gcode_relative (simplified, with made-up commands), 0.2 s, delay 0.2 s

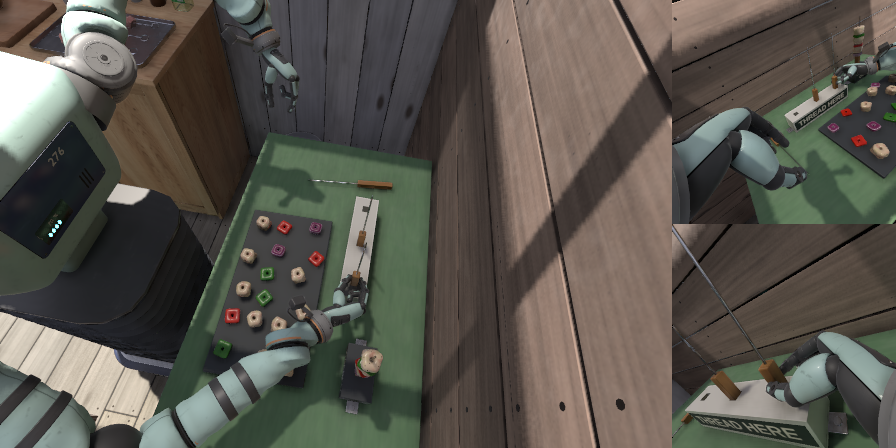R 599 32 82, 4 96 -27, 100 -4 0, 4, tips 14 28 104, 13 52 104, 5 38 53. L 363 364 232, -7 -42 -90, -99 17 0, 20, tips 13 -17 104, 12 -62 106, 6 -36 62. Base. Camera 566 -229 751, -4 51 -86, 98 17 6

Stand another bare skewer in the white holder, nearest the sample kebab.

T1 G91 G1 X0.0 Y0.0 Z0.0 A0.0 B0.0 C0.0 S8.4
T1 M100 (thumb) 0.2 -2.4 0.3
T1 M100 (index) -0.1 2.3 0.3
T2 G91 G1 X0.0 Y0.0 Z0.0 A0.0 B0.0 C0.0 S20.2
